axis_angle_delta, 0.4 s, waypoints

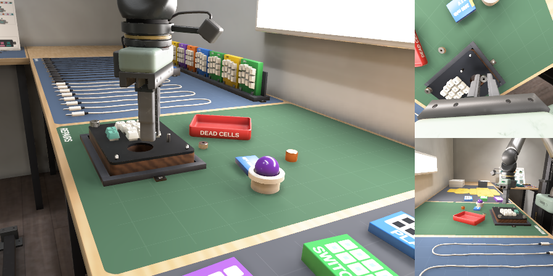R 175 -395 65, 0 0 -100, -85 53 0, 15. Base. Camera -315 -247 235, 84 -42 -34, -43 -90 3

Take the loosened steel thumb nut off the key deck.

position: 0.9 -9.2 -0.2; rotation: -0.01 0.00 -1.00 35.2; gripper: 0.0
base: 0.0 0.0 0.0
